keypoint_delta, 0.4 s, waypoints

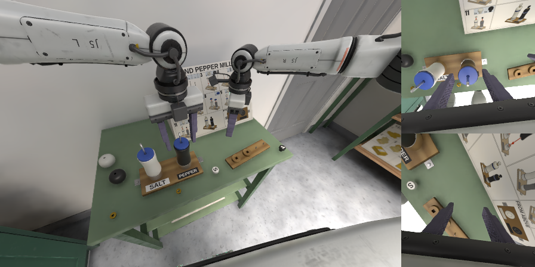R 122 383 404, 0 100 0, 23 0 97, 72. L -62 323 273, 0 100 0, 91 0 41, 70. Base. Camera 468, 0 72 69, 100 0 0

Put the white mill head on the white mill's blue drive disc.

L482506527 B500500500
